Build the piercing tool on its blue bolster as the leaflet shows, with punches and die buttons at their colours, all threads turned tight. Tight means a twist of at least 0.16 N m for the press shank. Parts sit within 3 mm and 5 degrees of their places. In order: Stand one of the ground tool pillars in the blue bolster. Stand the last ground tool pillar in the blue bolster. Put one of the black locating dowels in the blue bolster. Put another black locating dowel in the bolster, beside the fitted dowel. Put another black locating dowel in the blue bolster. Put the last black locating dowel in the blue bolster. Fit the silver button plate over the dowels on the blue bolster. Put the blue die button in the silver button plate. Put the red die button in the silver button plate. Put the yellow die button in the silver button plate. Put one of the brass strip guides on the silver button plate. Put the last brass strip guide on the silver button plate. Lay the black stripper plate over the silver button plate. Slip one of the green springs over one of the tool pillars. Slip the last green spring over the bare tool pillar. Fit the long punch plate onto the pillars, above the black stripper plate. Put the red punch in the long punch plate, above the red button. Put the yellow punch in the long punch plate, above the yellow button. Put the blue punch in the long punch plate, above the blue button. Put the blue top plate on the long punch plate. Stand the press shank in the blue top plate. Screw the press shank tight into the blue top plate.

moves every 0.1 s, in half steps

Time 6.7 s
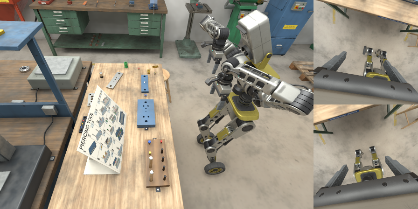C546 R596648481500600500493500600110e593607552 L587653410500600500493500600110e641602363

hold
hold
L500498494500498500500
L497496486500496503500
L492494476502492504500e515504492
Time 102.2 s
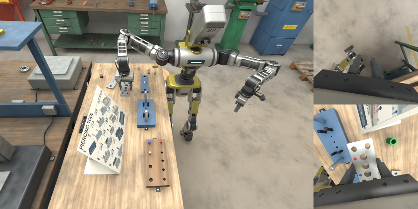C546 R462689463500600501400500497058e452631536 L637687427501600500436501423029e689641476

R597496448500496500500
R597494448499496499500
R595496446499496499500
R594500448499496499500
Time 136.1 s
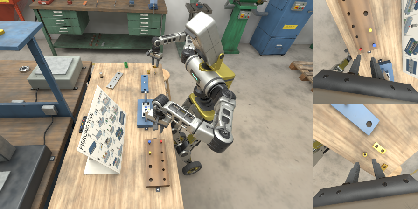C546 R508709566501600500418501558036e575647591 L513687383500600499410500544029e573642344

R500556500
R501532499
hold
R499502499
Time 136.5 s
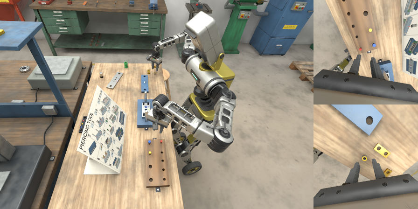C546 R508717566500600500419500558036e573647591 L513687383500600499410500544029e573641344

hold
hold
R501508499
R503518497
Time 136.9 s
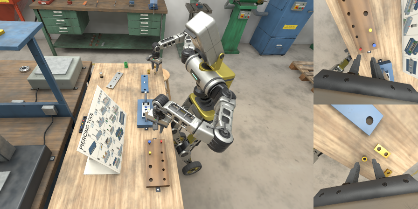C546 R508718566500600501419500558036e573647591 L513687383500600499410500544029e573641344

R501528496
R501534496
R503532497
R501524499
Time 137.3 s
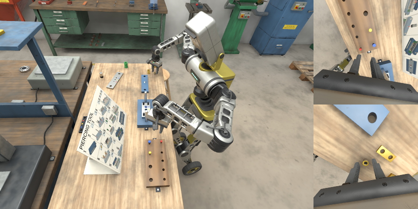C546 R508725565500600500419500558036e571647591 L513687383500600499410500544029e573641344

R500512500
hold
hold
R500500500499500499464
hold
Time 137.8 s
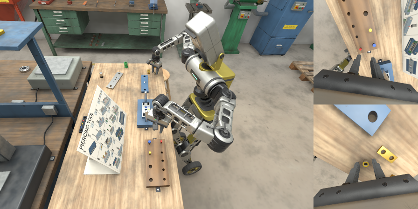C546 R508726565500600500419500558028e571646591 L513687383500600499410500544029e573641344

hold
hold
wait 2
R500484500e508504500
R500468500e517508499
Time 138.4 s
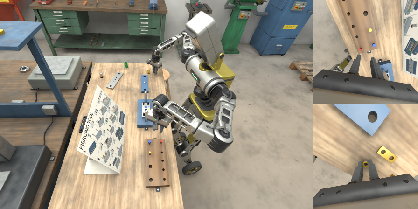C546 R508725565501600500419501558017e571647591 L513687383500600499410500544029e573641344

R500444500
R500424500
R500406500
R499398499500500500500
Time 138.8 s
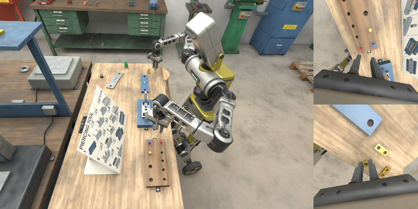C546 R508709565500600500419500558017e575647591 L513687383500600499410500544029e573642344

R495396487500502500500e490506502
R490402472500504500500e469508504
R478424444500508500500e439506507
R468450419499514499500
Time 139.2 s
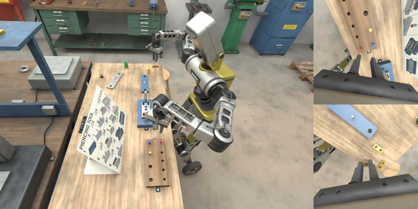C546 R506689559500600500421500561017e569648591 L513687383500600499410500544029e573642344

R462476403499516499500
R463494398499518499500
R466500395500518500500
R469500395500518500500
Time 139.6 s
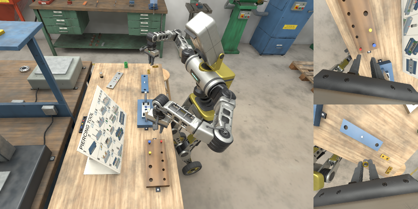C546 R498686538500600500429500571017e545648589 L513687383500600499410500544029e573642344

R473500394500518500500
R478500393499518501500
R485500392499518501500
R491500391497518500500e402504432
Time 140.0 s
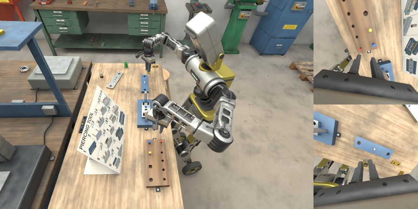C546 R493686515500600500439500579017e521651578 L513687383500600499410500544029e573642344

R497500391499518499500e409498425
R500500391500520500500
R502500391500520500500
R502500391499518501500e435488408 Le500500500
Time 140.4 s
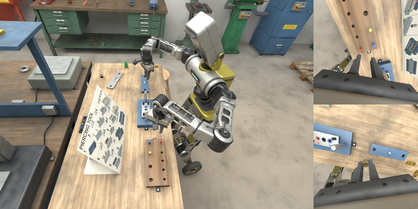C546 R493686492501600501451500587017e503651560 L513687383500600499410500544029e573642344

R502498391499518501500e446474407
R502498391499518501500
R502500391499518499500
R501500392499518499500
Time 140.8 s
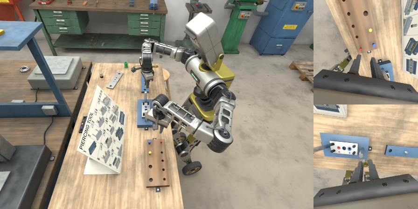C546 R494686469500600500462500593017e492648539 L513687383500600499410500544029e573642344

R503506394499518501500
R501518398499516501500
R501550422499512501500
R499580450499508501500
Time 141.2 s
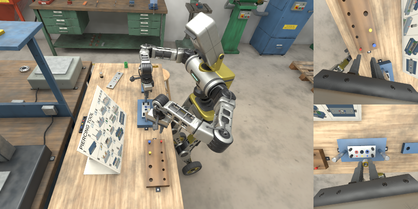C546 R494691448500600501473499596017e489649519 L513687382500600499410500544029e573642344

R501592479
R500586494e501538501
R499566501499500499500
R499542501
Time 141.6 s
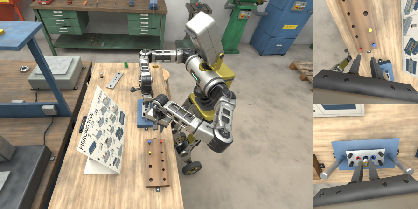C546 R494708445500600500475500597017e489657517 L513687383500600499410500544029e573641344

R500522503
R500506500
hold
hold
R500500500
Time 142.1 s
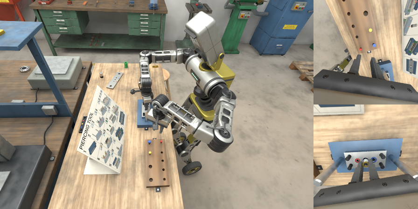C546 R494711445500600500475500597017e489658517 L513687383500600499410500544029e573641344

R500504500
R501508499
R501510499
R500512500
